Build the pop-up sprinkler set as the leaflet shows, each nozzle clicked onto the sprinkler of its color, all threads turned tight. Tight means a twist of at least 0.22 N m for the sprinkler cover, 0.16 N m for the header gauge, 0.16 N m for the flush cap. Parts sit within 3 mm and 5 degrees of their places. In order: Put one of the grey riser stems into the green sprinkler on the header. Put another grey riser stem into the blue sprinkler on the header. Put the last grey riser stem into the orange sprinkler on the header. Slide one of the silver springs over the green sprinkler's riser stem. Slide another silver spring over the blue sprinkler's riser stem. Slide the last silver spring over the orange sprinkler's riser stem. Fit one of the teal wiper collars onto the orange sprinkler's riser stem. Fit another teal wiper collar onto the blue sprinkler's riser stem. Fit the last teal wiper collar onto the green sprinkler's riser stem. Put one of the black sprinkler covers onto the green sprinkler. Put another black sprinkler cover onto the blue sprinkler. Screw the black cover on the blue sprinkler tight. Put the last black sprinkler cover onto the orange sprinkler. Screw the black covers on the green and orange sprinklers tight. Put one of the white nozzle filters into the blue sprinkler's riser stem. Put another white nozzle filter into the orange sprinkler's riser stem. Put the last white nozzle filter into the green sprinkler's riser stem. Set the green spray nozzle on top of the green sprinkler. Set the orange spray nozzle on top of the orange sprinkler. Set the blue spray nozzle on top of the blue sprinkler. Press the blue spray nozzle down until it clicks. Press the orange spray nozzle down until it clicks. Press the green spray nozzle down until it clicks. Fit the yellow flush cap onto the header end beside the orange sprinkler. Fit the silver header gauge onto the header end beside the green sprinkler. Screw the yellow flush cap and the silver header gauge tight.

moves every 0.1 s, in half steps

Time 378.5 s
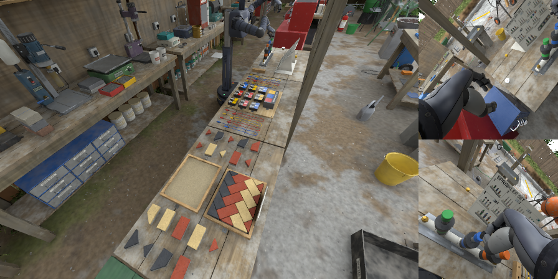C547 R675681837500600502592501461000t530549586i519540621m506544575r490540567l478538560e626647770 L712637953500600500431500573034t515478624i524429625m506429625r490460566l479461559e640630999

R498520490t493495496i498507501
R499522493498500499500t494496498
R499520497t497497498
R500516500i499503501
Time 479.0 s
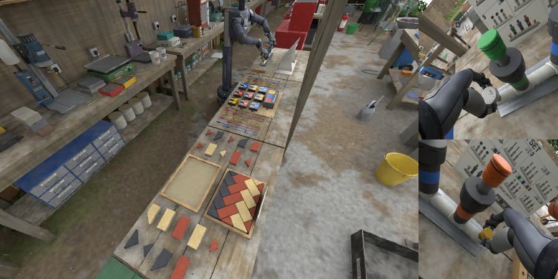C547 R654725795499600500593501463019t515531624i525564625m506565625r491540559l479540553e575652746 L695721880500600501415499552038t515480624i524428625m506427625r490459558l479460553e679669972

R501500498498600499500e580546523 L499500502500604500500e486428560
R501500498500588500500 L499500502497592501500r499499499l500499499
R499500497499578502500t504529488r499501499l500501499 L500500500497580501500
R499500497499564502500t502519494i498490497m500491497 L500500500498564499500t501479495i499510498m500510497r500499499
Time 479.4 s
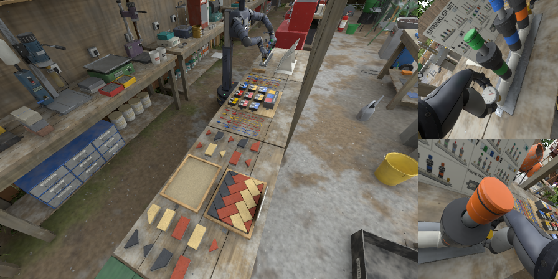C547 R654725795500600501552501415019t515531624i525564625m506565625r490542557l478542552e591661752 L695721880500600500465500594038t515480624i524428625m506427625r490458557l478459551e677657980

R499500497497534501500t500505499i499498500m500498500r501500500l500499500 L502498501500534500500t500495500i500502500m500502500r501500500
R497500497499496502500t500499500i500501500m500501500r501499501l500499501e503488497 L500498500499500502500t500501500i500499500m500499500r501501501l500501500
R497500497499450502500t500498500i500502500m500502500 L498500499500460500500t499502500i500498500m500498500e490526502
R499500497500416500500t500498500i500504500m500504500 L498500499500430500500t500503500i500497500m500497500e486548496
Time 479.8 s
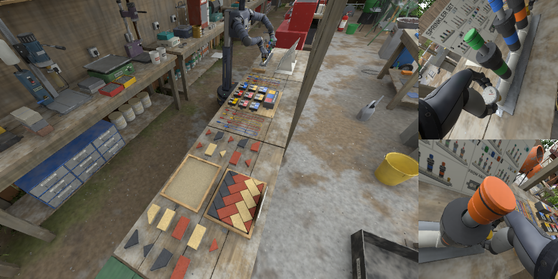C547 R654725794499600500565500424024t516528624i525566625m506567625r491541558l478541552e591660752 L695721880500600500454500589043t515482624i524425625m506424625r491459557l478459551e677658981

R498500499502398501500t499495500i500505500m500506500 L500500500500414500500t500506500i500495500m500495500l500500501
R498500499502392501500t499501500i499495500m500496500r499499509l501498507 L500500500500410500500t500505500i499494500m500495500r500501503
R498500499501394498500i499494500m500495500 L501500498500412500500t500502500i499497500m500497500r499501506l501501505
R498500499501400498500t500501500e448450488 L501500498501416498500t500497500i500502500m500502500r499500508l501502508
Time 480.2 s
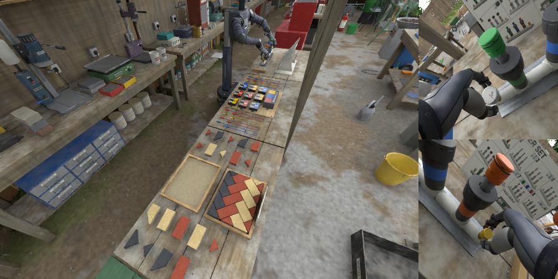C547 R654725794499600499600501492024t515527625i524566626m506566625r490540565l479539559e574651746 L695721880500600499409500542052t515487624i523420625m506420626r490460562l478460555e677670974

R497498501503430499500i500499499m500495500 L501500498501416498500t500494500i500505500m500505500
R499496502503470499500t501509498i499493498m500496499r500501499 L500500500502412501500t500494500i500505500m500505500l500500503
Rt502521493i498488496m500491496r500500497l500500498 L498500499502436501500t499500500i500505500m500505500
Rt503531488i497483494m499487493 L496500498503474499500t500501500i500505500m500505500
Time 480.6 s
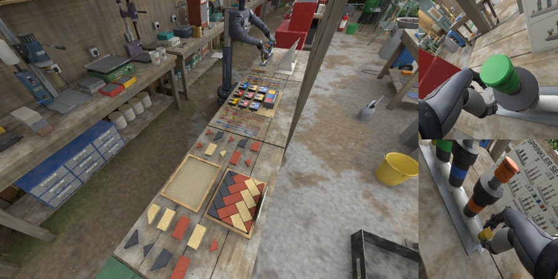C547 R654725794499600500599501513020t515530624i524565625m506564625r490540564l479539558e571645745 L695721880500600499400500491043t514484625i524426625m506426626r490459566l479461559e678683959

Rt503529489r500500497l501500497 Li500505500m500505500
R499498502t501519494i498487496m500491496r500500497 Lt501497500i500501500m500501500
Rr500500497l501501497 Lt501484498i499506499m500506498r500500498l500500499
R497498501500520500500t502520493r500500497 L498500499499528502500t502473494i499512497m499512496r500500497l501500497
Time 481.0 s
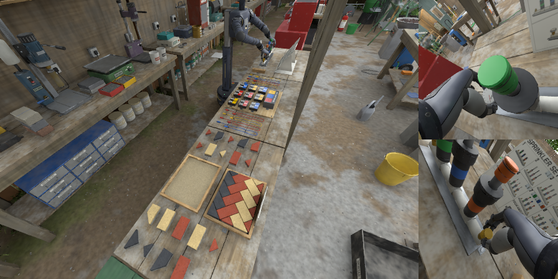C547 R654725794499600500599501512020t515530624i524564625m506564625r490540561l479539555e571645745 L695721880500600500400500493039t514481625i524427625m506428626r490459565l478461559e678683958

R499498502500548500500t502522492i498487496m500490496r500500497l500500498 L498500499500568500500t503469491i498516496m499515494e500450568
R499498502498564499500t503525491i498485495m499488495r500501497l500500498 L499500502500582500500r500500497l501499497
R500498500498568499500t505528489i497484495m499486494l500500498 L499498502500576500500t503469490i498518495m500517494r500500497
R500498500498568499500r500501498l500501498e544530509 L500498500500570500500t502469491l500500498
